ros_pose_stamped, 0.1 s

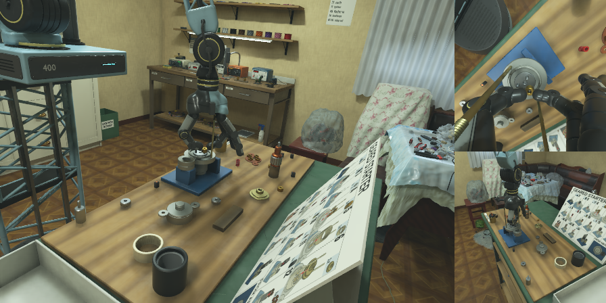R 567 116 114, 2 1 -100, 75 66 2, 9, tips 0 -18 158, 30 100 174, 0 14 160, -30 100 174. Base. Camera 913 -564 426, -35 86 -38, 91 41 10
pose: {position: {x: 0.5672, y: 0.1155, z: 0.1143}, orientation: {x: 0.414, y: 0.910, z: 0.009, w: 0.008}}
gripper: {position: 0.0088}
thumb: {thumb_x: 0.0000, thumb_y: -0.0180, thumb_z: 0.1581}
index: {index_x: 0.0303, index_y: 0.1000, index_z: 0.1737}
middle: {middle_x: 0.0000, middle_y: 0.0141, middle_z: 0.1600}
ring: {ring_x: -0.0303, ring_y: 0.1001, ring_z: 0.1736}
base: {forward: 0.0000, left: 0.0000, turn_left: 0.000}

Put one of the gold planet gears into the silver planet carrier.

pose: {position: {x: 0.5674, y: 0.1156, z: 0.1140}, orientation: {x: 0.414, y: 0.910, z: 0.009, w: 0.008}}
gripper: {position: 0.0000}
thumb: {thumb_x: 0.0000, thumb_y: -0.0157, thumb_z: 0.1569}
index: {index_x: 0.0303, index_y: 0.1004, index_z: 0.1736}
middle: {middle_x: 0.0000, middle_y: 0.0111, middle_z: 0.1590}
ring: {ring_x: -0.0303, ring_y: 0.1005, ring_z: 0.1733}
base: {forward: 0.0001, left: 0.0000, turn_left: 0.000}
